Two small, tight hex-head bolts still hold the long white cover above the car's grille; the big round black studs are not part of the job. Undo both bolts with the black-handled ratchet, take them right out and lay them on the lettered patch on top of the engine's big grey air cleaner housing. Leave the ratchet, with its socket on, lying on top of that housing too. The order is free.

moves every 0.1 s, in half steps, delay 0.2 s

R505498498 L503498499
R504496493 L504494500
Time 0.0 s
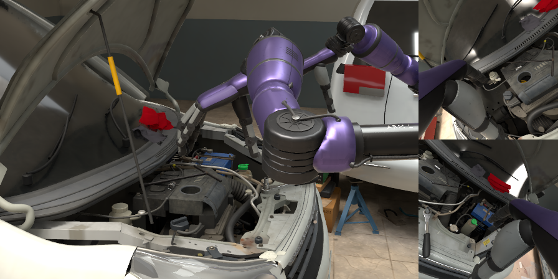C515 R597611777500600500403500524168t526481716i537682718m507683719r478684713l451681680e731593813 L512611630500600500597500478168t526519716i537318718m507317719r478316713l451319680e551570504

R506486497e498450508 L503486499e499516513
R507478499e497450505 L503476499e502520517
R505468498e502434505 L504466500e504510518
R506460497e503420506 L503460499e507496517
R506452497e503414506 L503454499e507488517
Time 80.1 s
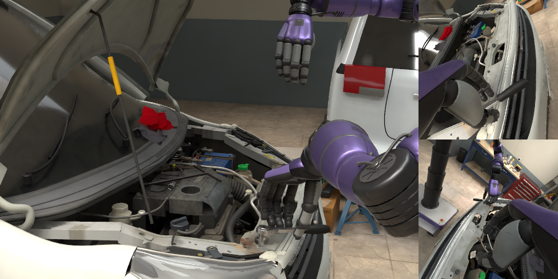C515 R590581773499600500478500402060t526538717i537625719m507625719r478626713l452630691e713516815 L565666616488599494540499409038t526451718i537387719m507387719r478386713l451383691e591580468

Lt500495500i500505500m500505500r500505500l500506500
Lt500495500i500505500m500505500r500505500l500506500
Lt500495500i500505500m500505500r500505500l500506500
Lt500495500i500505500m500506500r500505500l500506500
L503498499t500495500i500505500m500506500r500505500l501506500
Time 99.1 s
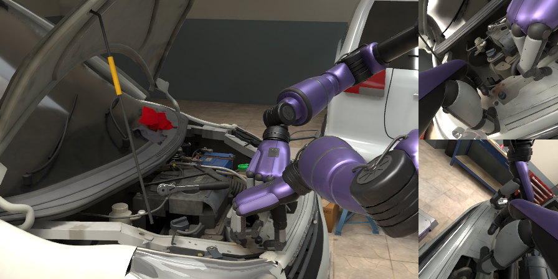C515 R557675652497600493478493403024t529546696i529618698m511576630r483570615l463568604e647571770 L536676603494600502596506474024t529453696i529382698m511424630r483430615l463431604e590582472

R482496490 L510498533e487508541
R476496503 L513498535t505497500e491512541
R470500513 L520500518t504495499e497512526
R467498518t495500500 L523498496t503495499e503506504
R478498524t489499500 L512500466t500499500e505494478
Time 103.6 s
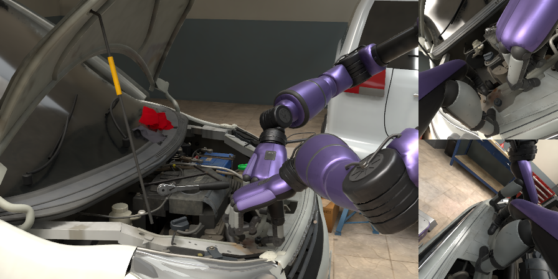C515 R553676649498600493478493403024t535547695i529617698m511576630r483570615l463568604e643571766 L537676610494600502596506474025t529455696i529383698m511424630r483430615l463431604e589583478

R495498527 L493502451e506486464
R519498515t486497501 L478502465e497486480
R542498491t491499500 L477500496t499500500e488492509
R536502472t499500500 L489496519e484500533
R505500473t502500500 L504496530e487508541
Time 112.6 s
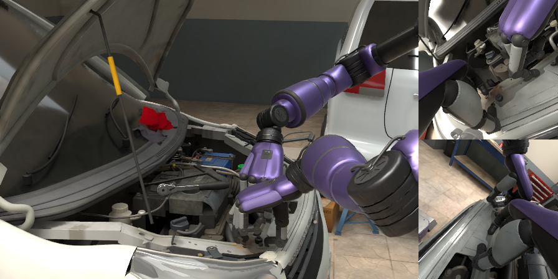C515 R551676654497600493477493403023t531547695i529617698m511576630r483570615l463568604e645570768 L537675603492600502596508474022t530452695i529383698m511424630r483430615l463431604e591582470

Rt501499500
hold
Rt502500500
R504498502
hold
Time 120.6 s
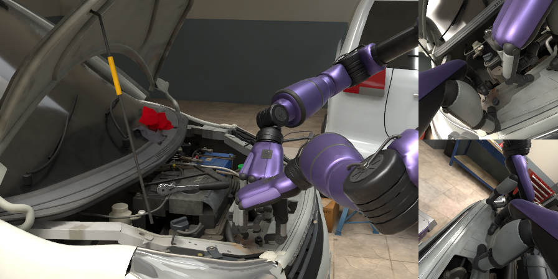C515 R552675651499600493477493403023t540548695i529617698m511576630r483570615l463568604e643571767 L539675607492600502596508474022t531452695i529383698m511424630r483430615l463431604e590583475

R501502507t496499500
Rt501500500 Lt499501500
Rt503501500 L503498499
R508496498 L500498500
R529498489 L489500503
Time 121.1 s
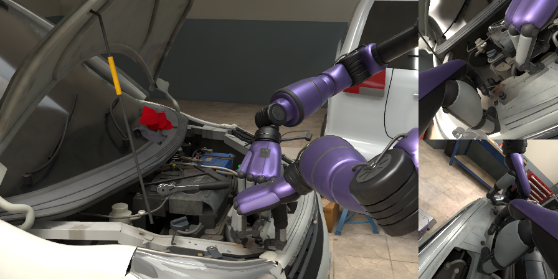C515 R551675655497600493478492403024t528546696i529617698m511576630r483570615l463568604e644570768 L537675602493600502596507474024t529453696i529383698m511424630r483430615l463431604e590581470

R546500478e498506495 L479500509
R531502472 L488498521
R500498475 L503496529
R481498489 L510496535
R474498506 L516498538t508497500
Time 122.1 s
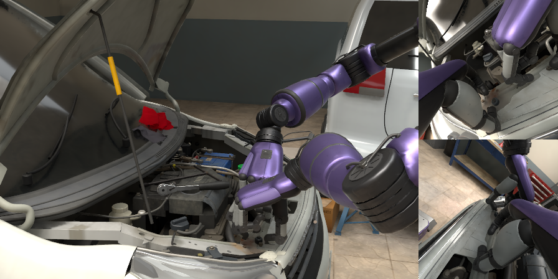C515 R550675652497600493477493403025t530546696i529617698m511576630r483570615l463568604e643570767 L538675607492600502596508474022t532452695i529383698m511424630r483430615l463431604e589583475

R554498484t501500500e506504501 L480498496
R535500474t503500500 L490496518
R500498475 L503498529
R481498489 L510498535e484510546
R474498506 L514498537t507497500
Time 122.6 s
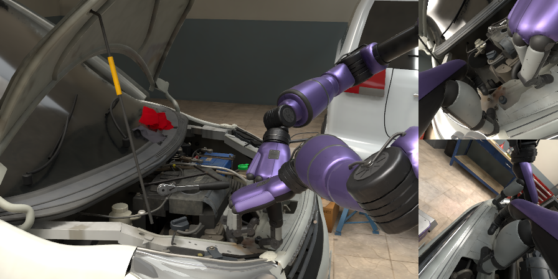C515 R556676649496600493477493403024t528547696i529617698m511576630r483570615l463568604e645570768 L534675605494600502596506474026t523456696i529383698m511424630r483430615l463431604e589581474

R467498514 L520496522t507495500
R465498517t494501500 L523498499t506494499
R476498523t489499501 L511498467
R492498527t487498501 L492500448t499500500e502482467
R515498515t485498501 L478502465e494480481
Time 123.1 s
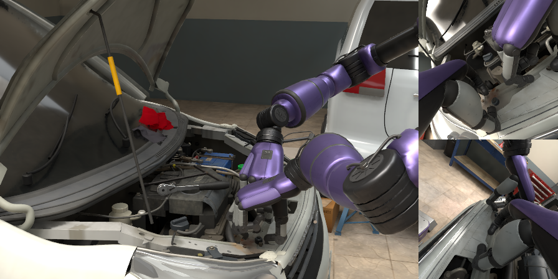C515 R552676651499600493477493403022t541548695i529617698m511576630r483570615l463568604e643571767 L539675607492600502596508474022t532452695i529383698m511424630r483430615l463431604e590583475

R542500489t495500500 L477500496t498502500e487490511
R536500472t500501500 L489498519t499501500
R505498473t502500500 L504496530
R481496489 L510496533
R472500505e472502469 L513496535
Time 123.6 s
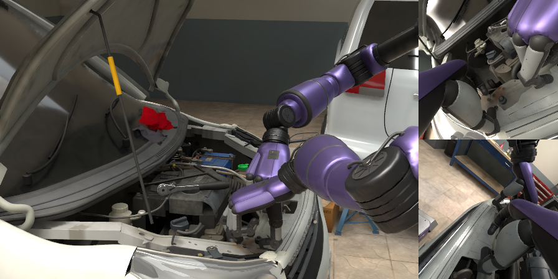C515 R556675649496600493477492403024t528547696i529617698m511576630r483570615l463568604e645571768 L535675606494600502596506474026t525455696i529383698m511424630r483430615l463431604e589581474

R470498513 L520498522t506495499
R467498518t493501500 L523498499t505494499
R478498524t489500501 L513498468t503496499e501492482
R491496529t487498501 L494500449t499500500e499482468
R514496517t485496501 L477502467
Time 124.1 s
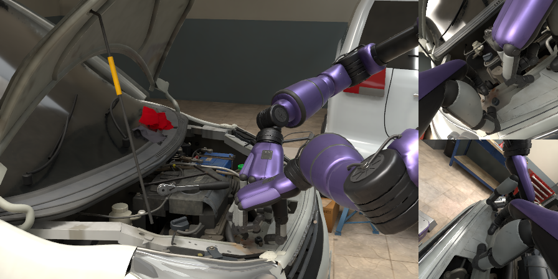C515 R552676651499600493477493403021t541550695i529617698m511576630r483570615l463568604e643570767 L539675607492600502596508474022t531452695i529383698m511424630r483430615l463431604e589583475

R542498489t491498500 L474500497
R537502470t499500500 L489496517
R505498473t503500500 L505496528
R481498489 L510496535t501500500
R472498505t502501500 L512496536e488508543
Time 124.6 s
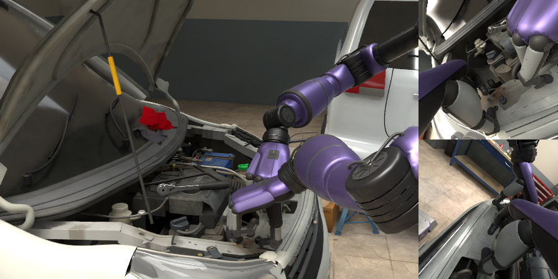C515 R556675649497600493477492403025t527546696i529617698m511576630r483570615l463568604e645571768 L535675605494600502596506474025t525455696i529383698m511424630r483430615l463431604e589582474

R469498515 L520498522t507496499e491506529
R467498518t493502500 L522498498t506494499
R478498524t489501500e486502483 L513498468
R503498520t491503499 L492498448t500499500
R537500504t498501500 L478500465t498501500
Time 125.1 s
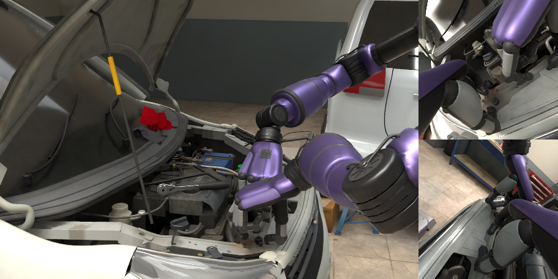C515 R550675652498600493477493403024t529547696i529617698m511576630r483570615l463568604e643570766 L538675607492600502596508474022t531452695i529383698m511424630r483430615l463431604e589583475

R552498485t502500500 L480500496
R532500474t503499500 L489498519
R502498476 L503498529
R481498489 L510498535e484508546
R472498505 L513496535t505497500
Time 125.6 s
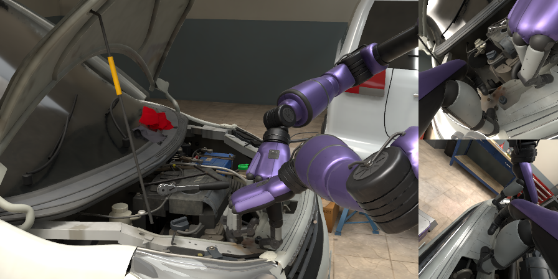C515 R556675649497600493478492403024t529547695i529617698m511576630r483570615l463568604e645571768 L534675605494600502596506474026t525455696i529383698m511424630r483430615l463431604e589581474

R469498515 L520496522
R465498517t493501501 L523498499t506494499
R476496523t489499501e485500485 L511498467
R494498528t487498502 L491500450t499500499
R516498516t485496501 L477502467
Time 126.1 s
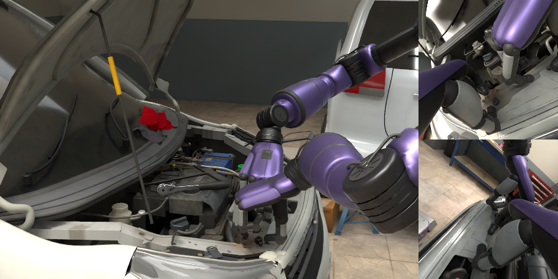C515 R552675651499600493477493403021t542549695i529617698m511576630r483570615l463568604e643570767 L539675607492600502596508474022t532452696i529383698m511424630r483430615l463431604e589583475

R542498491t493499500 L477500496t498501500
R534500471t499500499 L490498518
R503498474t502501499 L505496528e482504541
R481498489 L510496535t503499500
R474500506t501500500 L515498540t507499500
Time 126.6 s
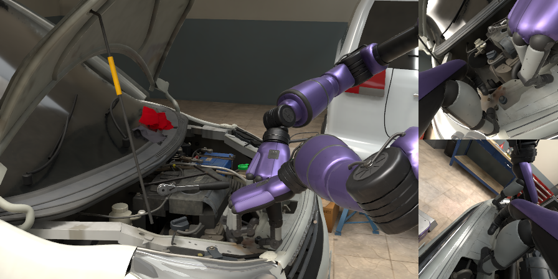C515 R556675649496600493477492403024t528547695i529617698m511576630r483570615l463568604e645571768 L534675605494600502596506474024t523454695i529383698m511424630r483430615l463431604e589581474

R469498515 L527498531t512498500
R467498518t493501501 L528498506t513495500
R475498525t489500501e486500483 L510498469t505497499
R492498527t487498502 L490502447t499499500
R516498516t485496502 L476502464t497500500
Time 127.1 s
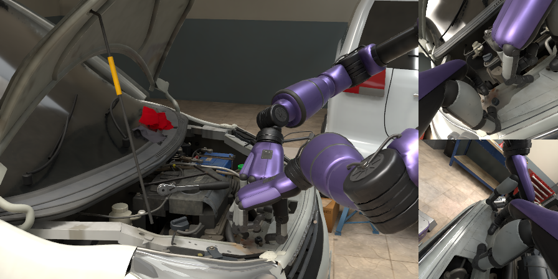C515 R552675651499600493477493403021t541549695i529617698m511576630r483570615l463568604e643570767 L539675607492600501596508474023t533453696i529383698m511424630r483430615l463431604e590583475

R539500492t490499500 L477502496t497501500e484488509
R533502473t499500499 L489496519
R505498475t502500499 L505496528
R483496489 L511496534
R475498504 L515496535t504498500
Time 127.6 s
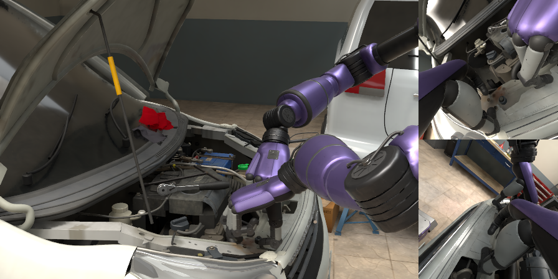C515 R556675649497600493477492403024t527546696i529617698m511576630r483570615l463568604e645571768 L534675605494600502596507474025t525455695i529383698m511424630r483430615l463431604e588581474

R468498512t499502500 L522496523t506495500
R465498517t496503500 L522498498t505494499
R483498518t494504500 L511498467e501490482
R506498519t497503500 L495500447t499500500e500480466
R512498516t500501500 L494498460t498501500
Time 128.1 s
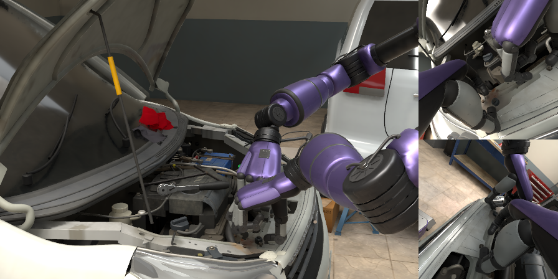C515 R549675652498600493478493403024t529547696i529617698m511576630r483570615l463568604e643571766 L538675607493600502596508474022t531452695i529383698m511424630r483430615l463431604e589583475

R507498508t501500500 L501498487
Rt501499500
hold
hold
hold
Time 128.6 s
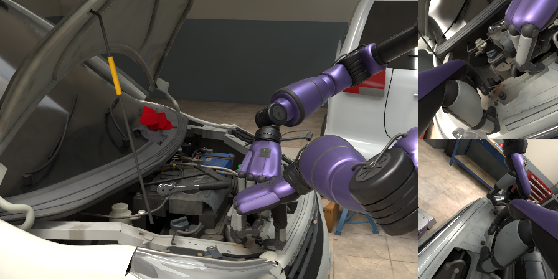C515 R551675655497600493478492403023t529547696i529617698m511576630r483570615l463568604e644570768 L537675602493600502596507474023t529453695i529383698m511424630r483430615l463431604e590581470

hold
R503498499 L504498500
hold
hold
L503500499t500501500
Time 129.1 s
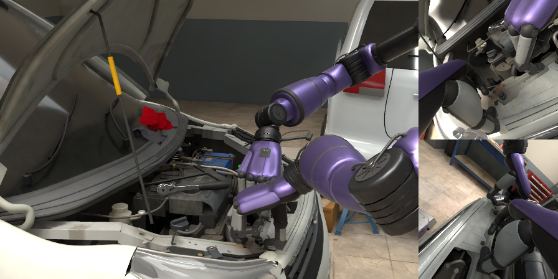C515 R551675654497600493478493403024t529547696i529617698m511576630r483570615l463568604e644570768 L537675602493600502596507474023t529453695i529383698m511424630r483430615l463431604e590581470

R501498498
R515498493 L495498502
R542498482e497502496 L484498505
R543498476 L483498514
R517498473 L496496523
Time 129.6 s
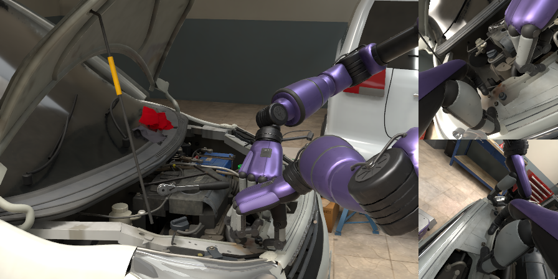C515 R555675653498600493478493403024t529547696i529617698m511576630r483570615l463568604e645570769 L535675603493600502596507474024t529453695i529383698m511424630r483430615l463431604e590581471

R489498483 L506496531t501499500
R476498498 L510496535
R470496509 L516496529t505496500
R466496516 L524498511t505494499e494504519
R471496520t492501500 L520498481t503495499
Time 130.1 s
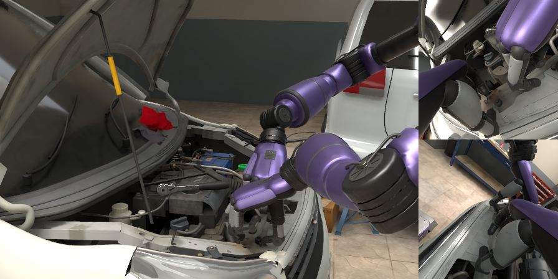C515 R554675649498600493478493403024t536546696i529617698m511576630r483570615l463568604e643570767 L537675610493600502596507474026t528456696i529383698m511424630r483430615l463431604e589583477

R488498523t490503500 L501498453t500499499
R520500513 L485500453t499501500
R549498495t500501500 L478498481
R546498479t502500500 L484498509
R515500472e481504476 L495498525e482500538
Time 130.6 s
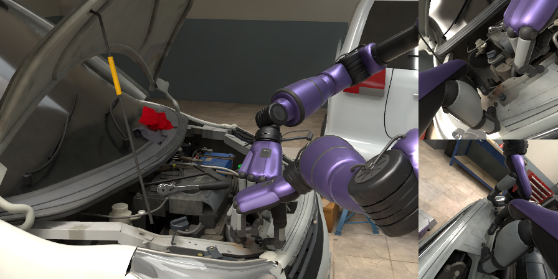C515 R554675653498600493478492403023t527547696i529617698m511576630r483570615l463568604e645570769 L536675603493600502596507474023t529453695i529383698m511424630r483430615l463431604e590581471

R487498482 L507500529
R474498497 L510500535
R472498510 L518500530t507496500
R466498516 L522500510
R470498522t491500500 L516500479
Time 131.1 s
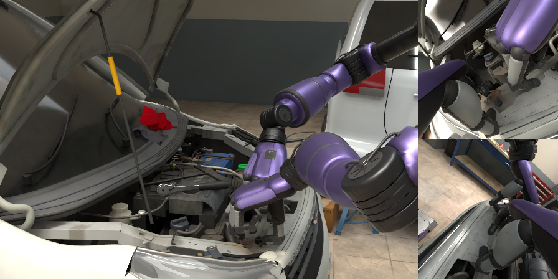C515 R554675649498600493478493403024t536547695i529617698m511576630r483570615l463568604e643570767 L537675610494600502596507474025t529455696i529383698m511424630r483430615l463431604e588582477

R483498527t488498501 L501502453t499500500e504486468
R503498524t486497501 L486502456e498480470
R526498507t484496501 L476500482
R538500480t495499500 L480498507
R521500470t501500500 L498496524
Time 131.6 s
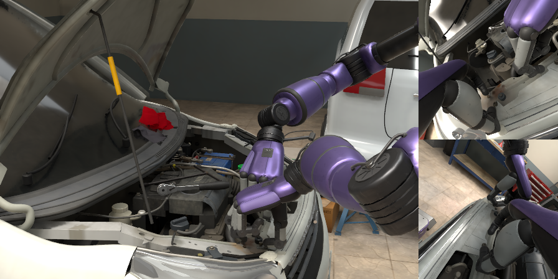C515 R554675653497600493477492403024t527546696i529617698m511576630r483570615l463568604e646570769 L535675603493600502596507474023t529453696i529383698m511424630r483430615l463431604e590580471

R493496480t503501500 L510496533
R476498498 L510496535
R469498510e472502471 L516496529
R466498516 L523498512t505495499e493504521
R471498520t491501500 L519498483t503496499
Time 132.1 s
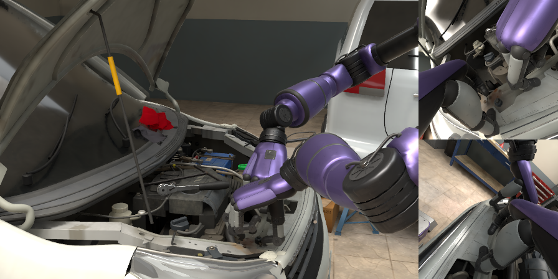C515 R554675649498600493478493403024t536546696i529617698m511576630r483570615l463568604e643570767 L537675609493600502596507474026t528456696i529383698m511424630r483430615l463431604e589583477

R485496528t488499500 L501498453t501499500
R504498523t486498501 L484500455t499500500
R527496505t484497501 L476500482t499501500
R543500480t496499500 L482500508t499501500
R521500470t501500500 L499498522
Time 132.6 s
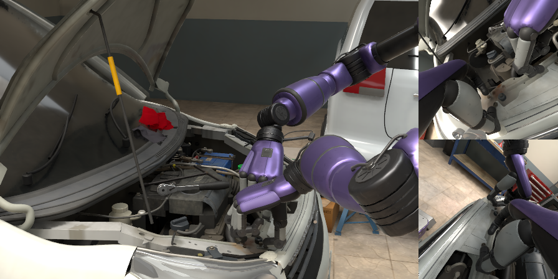C515 R554675653497600493477492403024t527546696i529617698m511576630r483570615l463568604e645570769 L535675603493600502596507474023t529453696i529383698m511424630r483430615l463431604e590581471

R491498479 L508496532e483506543
R476498498 L511498538t505498500
R471498511 L514496528t505497499
R466498516t495501500 L524498511t505494499
R470498522t491501500e480502478 L520498481t503496499
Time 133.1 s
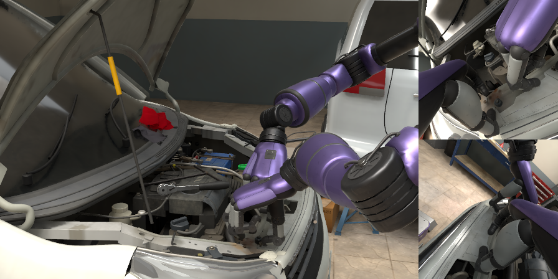C515 R554675649498600493477493403024t536546696i529617698m511576630r483570615l463568604e643571767 L537675610493600502596507474026t528455696i529383698m511424630r483430615l463431604e588582477

R483498527t488500500 L501500453t500499500
R504498523 L482502454t499501500
R527498508t484496501 L476502482t498501500e489484496
R534498484t488498500 L482500508
R520502472t499499500 L498496524
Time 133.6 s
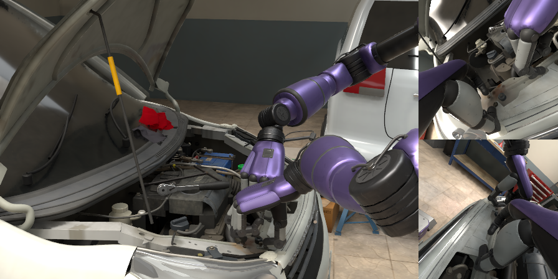C515 R554675653497600493477492403023t528547695i529617698m511576630r483570615l463568604e645570770 L535675603493600502596507474023t530453695i529383698m511424630r483430615l463431604e590581471

R493498480t503500500 L509496530
R477496496t505501500 L510496535
R470496509t503502500 L516496529t505498500
R467498514t498503500 L524498511t506495499
R473498520t494504500 L520498481e498496495
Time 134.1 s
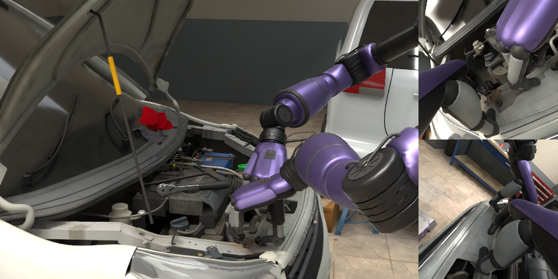C515 R553675649498600493478493403026t535544696i529617698m511576630r483570615l463568604e643570767 L537675610493600502596507474026t528455696i529383698m511424630r483430615l463431604e588583477

R494498519t493505499 L501500453t500499500e500484470
R523500512t496503499e502500501 L484500455
R549498495t499500500 L477498480
R546498479t501499500 L482496508t499501500
R517498473 L495498525
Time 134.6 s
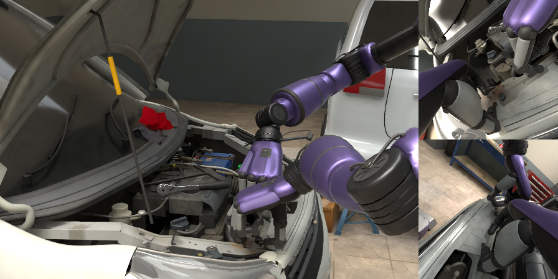C515 R554675653497600493478492403022t527548695i529617698m511576630r483570615l463568604e645570769 L535675603493600502596507474023t530453696i529383698m511424630r483430615l463431604e589580471

R489498483t501499500 L508498532
R476498498 L512498536t505497500
R472498510 L517496527t505496499
R465498515 L524498511t506494499e496506520
R472500519t492500501 L519498483e498496495
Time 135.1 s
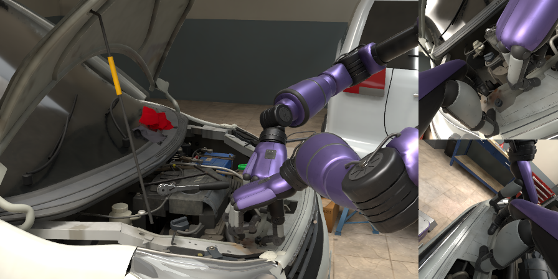C515 R554675649498600493478493403024t535546695i529617698m511576630r483570615l463568604e643570767 L537675609494600502596507474026t528455697i529383698m511424630r483430615l463431604e588583477

R486500526 L501498453t501499500e503486470
R506500522 L484502455t499501500e500482470
R529500505t484497501 L476502482t498501500
R540502481t495499500 L480500507
R520500472t501500500 L496496523t499501500
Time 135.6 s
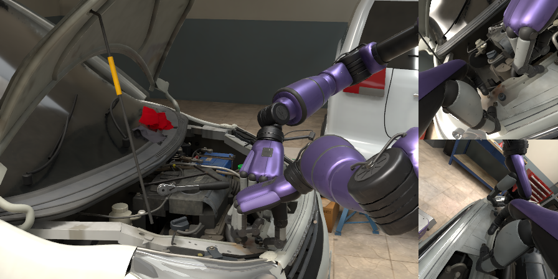C515 R554675653497600493477492403024t527547696i529617698m511576630r483570615l463568604e645570769 L535675603493600502596507474023t530453695i529383698m511424630r483430615l463431604e589580471

R491496479t503500500e468504467 L509496530
R477498496t503500500 L510496535
R469498510 L518496530t505497500
R466500516t496502500 L526498512t506495499
R472500521t491502500 L519498483t504496499e500496496
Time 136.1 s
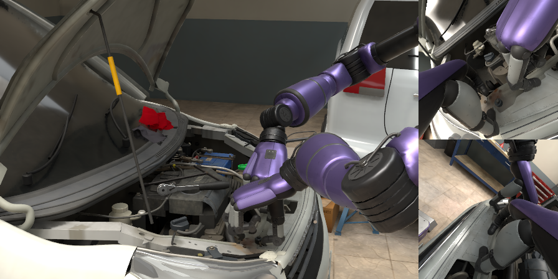C515 R553675649498600493477493403025t537546696i529617698m511576630r483570615l463568604e643570767 L537675610493600502596507474026t528456696i529383698m511424630r483430615l463431604e588583477

R485498528t488500500 L501500453t500499500e500482470
R489498528 L490502451
R488498521t485498500 L494502474t498501500
Rt496499500
Rt500499500 L503498499
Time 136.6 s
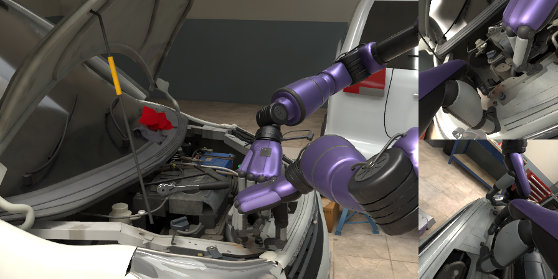C515 R550675654497600493477492403023t528547695i529617698m511576630r483570615l463568604e644569768 L537675602493600502596507474023t529453696i529383698m511424630r483430615l463431604e590580470

Rt502500500
R515498494 L495498502
R541498484 L483498507
R543498476 L483498514
R518498471 L498496524
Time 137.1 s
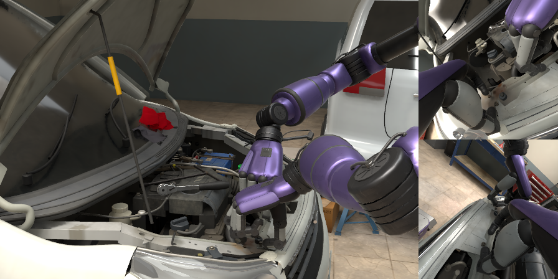C515 R554675653498600493478493403024t528546695i529617698m511576630r483570615l463568604e645570769 L535675603493600502596507474024t529453696i529383698m511424630r483430615l463431604e589580471

R490498481 L508498532
R476500498 L511498538t505498500
R471498511e472502471 L518498530t506496499e491508538
R466498516t495501501 L524498511t506494499
R471500520t492501501 L520498481
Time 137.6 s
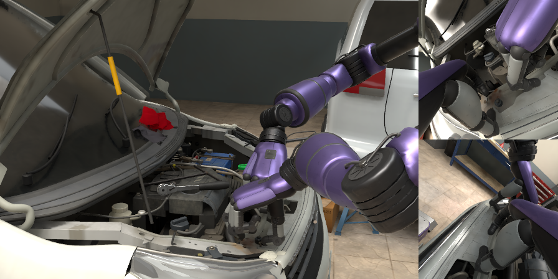C515 R554675649498600493478493403024t535546695i529617698m511576630r483570615l463568604e643570767 L537675610494600502596507474026t528456696i529383698m511424630r483430615l463431604e588582477

R486500526 L504500452t500499500
R505500523t486498501 L484500455t499501500
R528500506t484496501 L473500483t498501500
R537502482 L482500508e481492522
R518502471t501500500 L499498522
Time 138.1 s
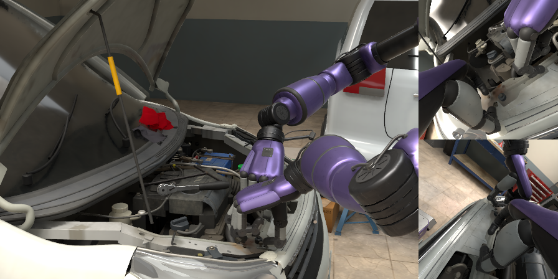C515 R554674653497600493477492403024t527547696i529617698m511576630r483570615l463568604e645570770 L535675603493600502596507474023t530453695i529383698m511424630r483430615l463431604e590581471

R493496480t503500500 L509496530
R479498497t504501500 L513498539t506499500
R471498511 L519498536t510497500
R466498516e473502469 L525496513t508495500
R473498517t494503499 L520498481t504496499
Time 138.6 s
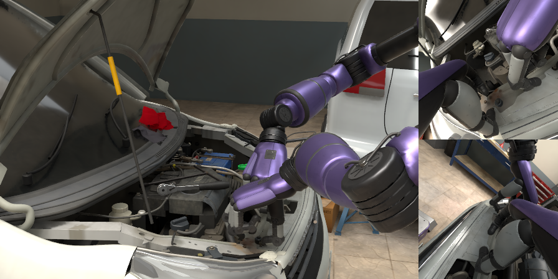C515 R553675650498600493478493403026t534545696i529617698m511576630r483570615l463568604e643570767 L537675610494600502596507474026t528456696i529383698m511424630r483430615l463431604e588582477

R492498519t494504499 L501500453t500499500e503486470
R526500512t497503499 L487502454t498500500e497480471
R548498496t499500500 L478498481t497501500
R544498478t501499500 L482496508
R516498470 L496498523
